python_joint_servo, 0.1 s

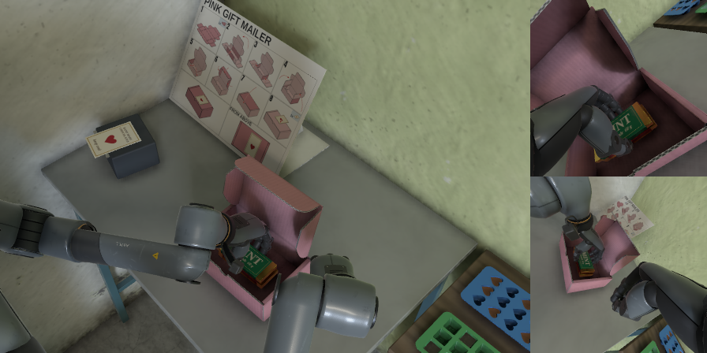R joints 11 41 -4 124 60 -82 -12, 524 -221 166, 4 4 -100, 69 72 6, 0, tips 15 42 123, 24 52 125, 6 54 124, -13 51 121. L joints 26 13 -51 99 -5 -86 63, 541 -17 47, 0 0 -100, -100 -7 0, 48, tips 17 -13 124, 26 -77 125, 6 -77 125, -15 -77 121. Torso joints 668. Base. Camera 137 -507 1024, 44 49 -75, 74 -68 0
right.servo_j([0.188, 0.713, -0.073, 2.163, 1.043, -1.434, -0.207])
right.gripper.move(0.000)
right.move_thumb(0.015, 0.042, 0.123)
right.move_index(0.024, 0.052, 0.125)
right.move_middle(0.006, 0.054, 0.124)
right.move_ring(-0.013, 0.051, 0.121)
left.servo_j([0.451, 0.223, -0.897, 1.724, -0.082, -1.503, 1.100])
left.gripper.move(0.048)
left.move_thumb(0.017, -0.013, 0.124)
left.move_index(0.026, -0.077, 0.125)
left.move_middle(0.006, -0.077, 0.125)
left.move_ring(-0.015, -0.077, 0.121)
torso.move(0.668)
base.move(0.000, 0.000, 0.000)

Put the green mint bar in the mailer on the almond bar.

right.move_thumb(0.017, 0.044, 0.122)
right.move_index(0.024, 0.051, 0.125)
right.move_middle(0.006, 0.053, 0.124)
right.move_ring(-0.013, 0.052, 0.121)
left.servo_j([0.448, 0.224, -0.898, 1.717, -0.083, -1.493, 1.102])
left.gripper.move(0.033)
left.move_thumb(0.018, -0.024, 0.123)
left.move_index(0.025, -0.071, 0.125)
left.move_middle(0.006, -0.074, 0.124)
left.move_ring(-0.015, -0.075, 0.120)
